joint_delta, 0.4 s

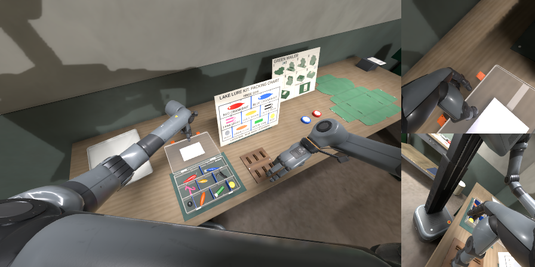R joints 33 84 -66 92 -54 73 59, 377 -300 155, -6 5 -100, -50 86 7, 96, tips 17 -13 122, 29 105 124, 6 107 125, -13 40 66. L joints 31 19 -34 71 34 -77 49, 584 124 43, -46 -27 -85, -84 -18 51, 24, tips 17 -19 124, 26 -74 125, 6 -44 75, -13 -40 66. Torso joints 804. Base. Head 6 54. Camera 123 8 728, 58 6 -81, 10 -99 0

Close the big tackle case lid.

R499501500501500500499500t500500500i501502499m500500500r500500500 L462506492560472499519499t500500500i500499500m500500500r500500500 B500500500
